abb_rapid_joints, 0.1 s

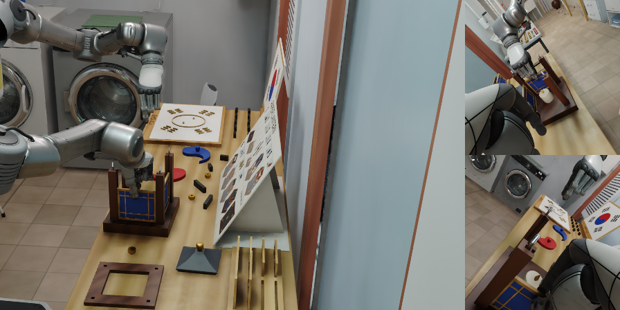R joints 59 54 -77 120 76 -37 -13, 521 -58 112, 3 10 -99, 5 99 10, 0, tips 17 43 134, 18 59 135, 7 48 68, -11 47 60. L joints 23 62 -18 131 90 -77 -25, 481 250 202, 0 0 -100, -17 98 0, 17, tips 15 -27 134, 16 -75 136, 7 -46 80, -11 -44 71. Torso joints 761. Base. Camera 848 -1397 842, -6 91 -41, 100 9 4
T_ROB_R: MoveAbsJ [58.5,54.5,-77.0,120.2,76.2,-37.0,-13.2], vmax, fine, tool0;
T_ROB_R: g_MoveTo 0.0;
T_ROB_R: Set_thumb [17.2,42.5,133.9];
T_ROB_R: Set_index [18.0,59.4,135.2];
T_ROB_R: Set_middle [7.1,48.4,67.8];
T_ROB_R: Set_ring [-10.8,46.9,60.1];
T_ROB_L: MoveAbsJ [22.8,61.9,-17.6,130.9,89.9,-76.8,-24.8], vmax, fine, tool0;
T_ROB_L: g_MoveTo 16.9;
T_ROB_L: Set_thumb [14.8,-27.5,133.7];
T_ROB_L: Set_index [16.4,-74.7,135.5];
T_ROB_L: Set_middle [6.7,-46.4,79.9];
T_ROB_L: Set_ring [-10.7,-43.6,70.9];
Set_torso [760.5];
Set_base [0.0,0.0,0.0];

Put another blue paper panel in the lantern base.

T_ROB_R: MoveAbsJ [58.6,54.6,-77.0,120.3,76.3,-37.2,-13.2], vmax, fine, tool0;
T_ROB_R: Set_thumb [17.3,42.0,133.8];
T_ROB_R: Set_index [18.2,60.2,135.2];
T_ROB_R: Set_middle [7.1,48.1,67.7];
T_ROB_R: Set_ring [-10.7,47.0,60.1];
T_ROB_L: g_MoveTo 17.2;
T_ROB_L: Set_thumb [14.7,-27.0,134.2];
T_ROB_L: Set_index [16.0,-74.7,135.5];
T_ROB_L: Set_middle [6.6,-46.6,79.9];
T_ROB_L: Set_ring [-10.7,-43.5,70.4];
Set_base [-0.2,0.0,0.0];
